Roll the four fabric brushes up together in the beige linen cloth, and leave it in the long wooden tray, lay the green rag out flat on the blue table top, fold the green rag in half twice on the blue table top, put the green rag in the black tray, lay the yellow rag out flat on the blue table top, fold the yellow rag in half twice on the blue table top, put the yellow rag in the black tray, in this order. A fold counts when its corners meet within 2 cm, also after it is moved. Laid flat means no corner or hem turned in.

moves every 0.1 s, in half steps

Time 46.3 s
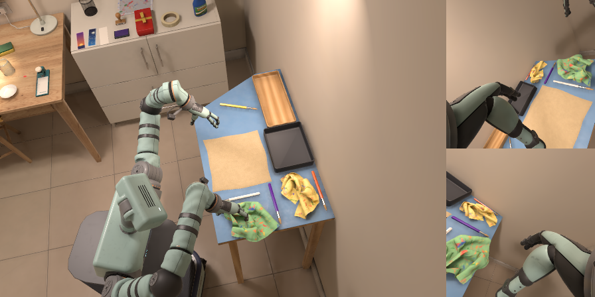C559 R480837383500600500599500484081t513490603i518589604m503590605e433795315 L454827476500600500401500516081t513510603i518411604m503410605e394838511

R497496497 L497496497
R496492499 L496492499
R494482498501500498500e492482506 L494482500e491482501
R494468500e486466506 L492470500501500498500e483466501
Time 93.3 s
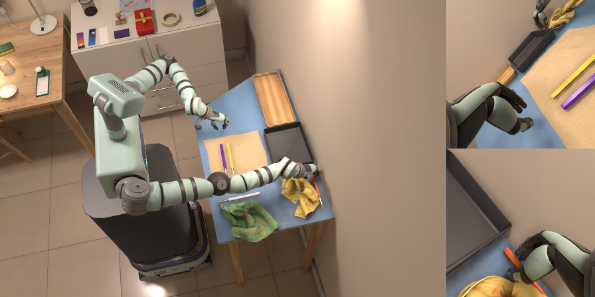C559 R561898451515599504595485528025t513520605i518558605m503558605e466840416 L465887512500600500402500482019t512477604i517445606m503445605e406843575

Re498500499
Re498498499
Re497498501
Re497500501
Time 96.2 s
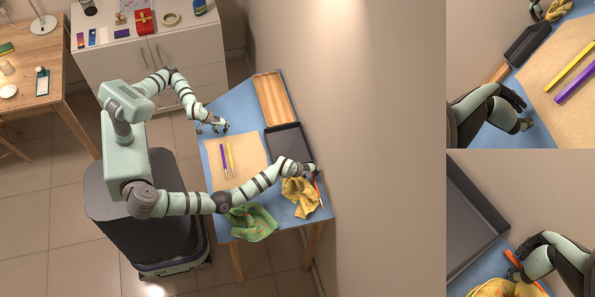C559 R561898451517598504596483523025t512520605i518558605m503558605e466862407 L465896512500600500402500482019t512477604i517445606m503445605e406860574

R504500499499500502500
R504502499499500504500
R503506499499500504500
R500508500499500504500
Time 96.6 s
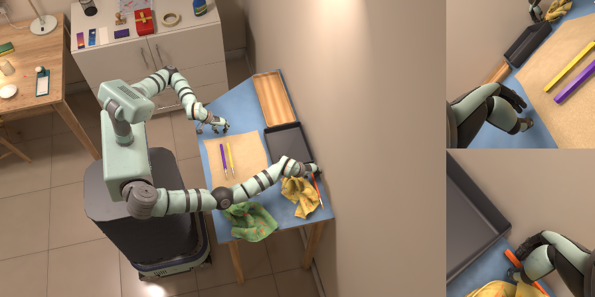C559 R562899451514599503596485523025t512520605i518558605m503558605e468858409 L464896512500600500402500482019t512477604i517445606m503445605e406860574

R498506499499500504500
R497502497499500504500
R495500496
hold
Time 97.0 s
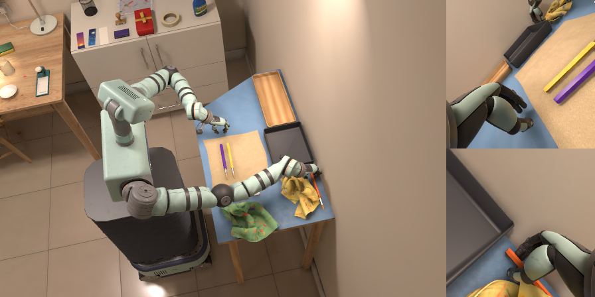C559 R562901451512599503596488523025t512521605i518558605m503557605e468856411 L464896512500600500402500482019t512477604i517445606m503445605e406860574

R497498497
hold
hold
Rt500504500i500497500m500496500
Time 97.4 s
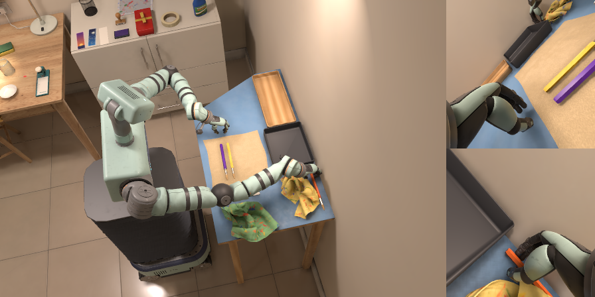C559 R562901451512599503596488523025t513520605i518558605m503557605e468855411 L464896512500600500402500482019t512477604i517445606m503445605e406860574

R496498499499500502500t500506500i500496500m500495500
R496500499499500504500i500496500m500495500
R499500497501500504500t500505500i500496500m500495500
Rt500505500i500496500m500495500
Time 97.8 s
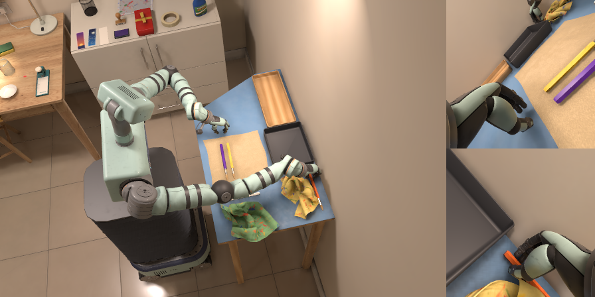C559 R562901451509600502597491523014t513526605i518553605m503551605e469852413 L464896512500600500402500482019t512477604i517445606m503445605e406860574

R496498499499500502500t500505500i500496500m500495500
Rt500505500i500495500m500495500
Rt500501499i500495500m500500499
Ri500495500m500500499
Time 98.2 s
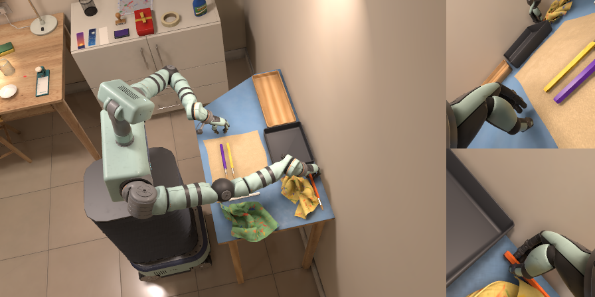C559 R563901452508600502597491523010t512527605i518549606m503549606e469851414 L464896512500600500402500482019t512477604i517445606m503445605e406860574

Rt501509498i500497499m500496499
Rt501515496i500494497m500494498
Rt502520493i499491495m501493497
Rt502519493i499490496m501493497 L498494499
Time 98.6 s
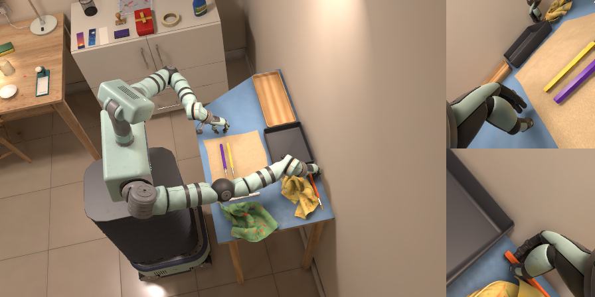C559 R562901452508600502597491523007t513529605i518549605m504549606e469851414 L464896512500600500402500482019t512477604i517445606m503445605e406860574

R494492498501498496500 L497488510
R494484498502498494500m500492497 L495478522
R492478498502498492500 L492470531
R492472498502498492500 L488468538
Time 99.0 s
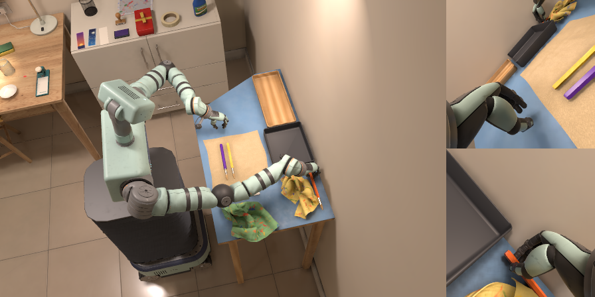C559 R562899452512599503596488525007t513529605i518549605m503549606e468855411 L464892517500600500402500482019t512477604i517445606m503445605e403856577

R494470498502500494500 L488472545
R494470500501500496500 L489476549
R494470500 L490482551
R494470498501500498500 L490488553
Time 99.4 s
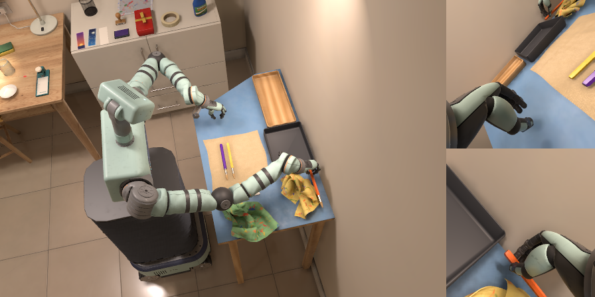C559 R562893452515599504596484525007t513529605i517549605m503549606e468857408 L462888528500600500402500482019t512477604i517445606m503445605e393846583

R494470498 L488488553
R492468498501500498500 L488488553
R492470498 L488492551
R494476498501500498500 L489494547
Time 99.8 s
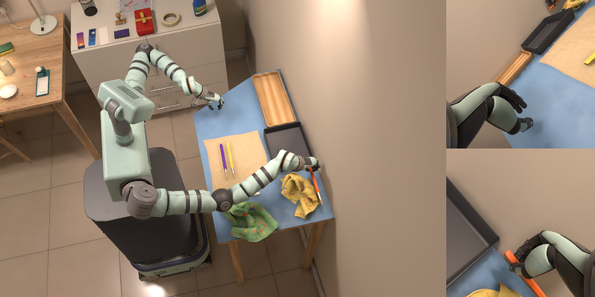C559 R561887452516599504595483525007t513529605i517549605m503549606e468858407 L459886540500600500402500482019t512477604i517445606m503445605e381836587

R496480499 L492494537
R496484499t501517494m501492496 L494496527
R496488499 L495498515
hold
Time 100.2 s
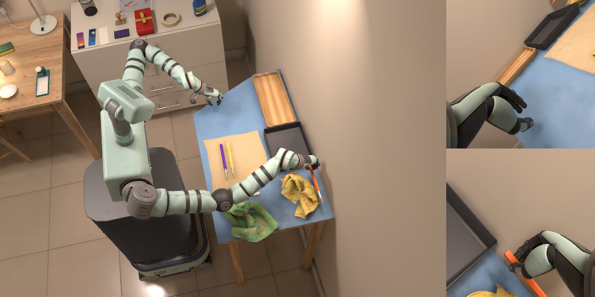C559 R561884452517598504595482525007t513529605i517549605m504549606e468857407 L458886547500600500402500482019t512477604i517445606m503445605e376829587

hold
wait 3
R499498496 L497496495
hold
hold
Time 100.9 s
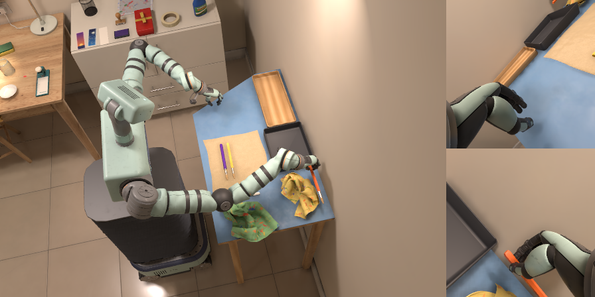C559 R561884452517598504595483525007t513529605i517549605m504548606e468857407 L458886546500600500402500482019t512477604i517445606m503445605e376830587

hold
R482492503
R465486510499500502500
R453482517499502504500
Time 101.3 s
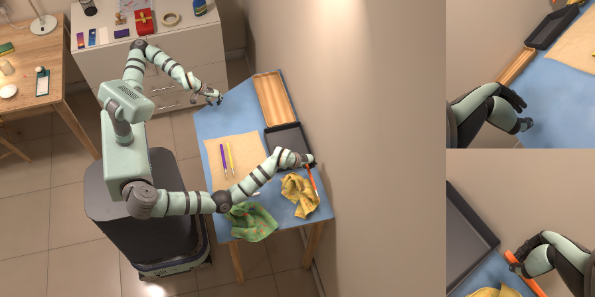C559 R557883454516599504595483525007t513529605i517549605m504548606e467860406 L458886546500600500402500482019t512477604i517445606m503445605e376830587

R443482520499502504500
R438484523499502504500
R438490525501502504500e483526507
R437494526500502506500m500491495e490518499 L499496497
